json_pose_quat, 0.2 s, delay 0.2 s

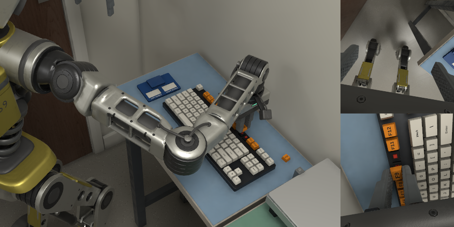R 318 -550 55, 0 0 -100, -90 43 0, 16. L 404 -3 206, 0 0 -100, 0 -100 0, 110. Base. Camera -493 -780 1025, 58 33 -75, 50 -87 0
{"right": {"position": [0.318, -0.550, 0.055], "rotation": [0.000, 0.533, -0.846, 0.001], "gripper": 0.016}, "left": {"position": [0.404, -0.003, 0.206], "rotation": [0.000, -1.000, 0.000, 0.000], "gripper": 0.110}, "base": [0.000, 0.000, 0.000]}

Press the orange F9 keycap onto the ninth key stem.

{"right": {"position": [0.319, -0.550, 0.053], "rotation": [-0.001, 0.516, -0.857, 0.001], "gripper": 0.007}}
